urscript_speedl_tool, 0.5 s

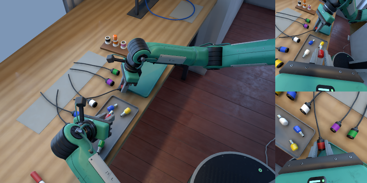R -65 739 587, -32 94 -7, -21 -1 98, 25. L -106 656 388, 36 61 70, 93 -14 -35, 21. Camera 1578, 0 80 61, 100 0 0

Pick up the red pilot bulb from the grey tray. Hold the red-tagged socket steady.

speedl(in_tool([-0.077, -0.028, -0.099, 0.00, -0.07, 0.36]), a=5) # right
rq_move(224) # right
speedl(in_tool([0.066, 0.005, -0.051, 0.24, 0.00, -0.42]), a=5) # left
rq_move(216) # left
